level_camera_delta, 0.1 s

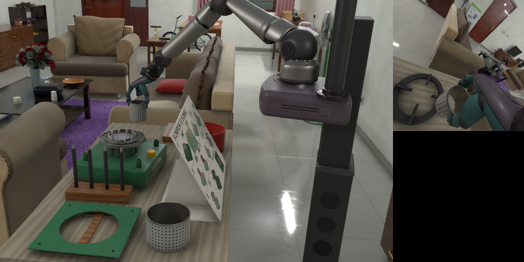R -236 513 1704, 0 100 0, -90 0 44, 65, tips 15 8 124, 24 88 125, 6 89 125, -10 41 57, -22 41 52. Base. Camera 666, 1 35 94, 100 -3 0

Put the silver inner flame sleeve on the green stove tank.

R499475429500512500485t501517499i499492500m500490499r500500500l500501499 B500500500
